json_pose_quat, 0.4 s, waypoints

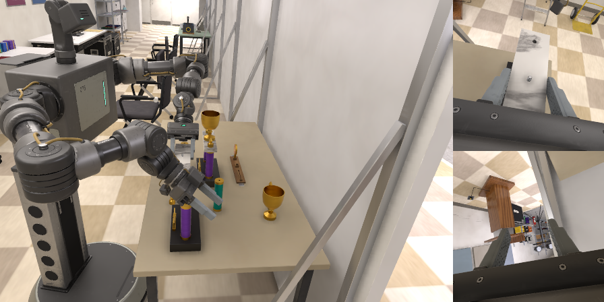R 638 -335 264, 82 -10 -57, 13 99 0, 60. L 484 -87 279, 17 -77 -62, -98 -22 0, 56. Base. Camera 720 -1021 786, -8 89 -45, 99 12 7
{"right": {"position": [0.638, -0.335, 0.264], "rotation": [0.463, 0.058, 0.884, -0.029], "gripper": 0.060}, "left": {"position": [0.484, -0.087, 0.279], "rotation": [0.275, 0.702, -0.562, 0.339], "gripper": 0.056}, "base": [0.000, 0.000, 0.000]}

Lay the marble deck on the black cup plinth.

{"right": {"position": [0.637, -0.334, 0.265], "rotation": [0.463, 0.056, 0.884, -0.027]}, "left": {"position": [0.510, -0.139, 0.237], "rotation": [0.274, 0.703, -0.559, 0.345], "gripper": 0.046}, "base": [-0.001, 0.000, 0.000]}
